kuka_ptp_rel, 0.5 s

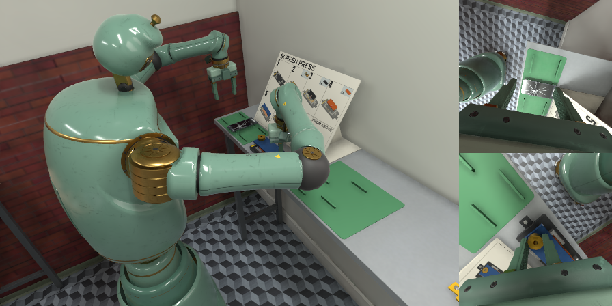R joints 90 26 -79 97 -140 119 147, 511 -93 54, 1 1 -100, -88 47 0, 27. L joints 105 61 -84 104 136 -122 -5, 498 326 137, 0 0 -100, 100 -1 0, 71. Torso joints 249. Base. Camera 54 -760 646, 30 77 -57, 89 -44 -13

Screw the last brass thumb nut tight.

R: PTP_REL {A1 -0.48, A2 -0.21, A3 0.69, A4 0.01, A5 -1.01, A6 0.98, A7 5.34}
R: GRIP(38.2)
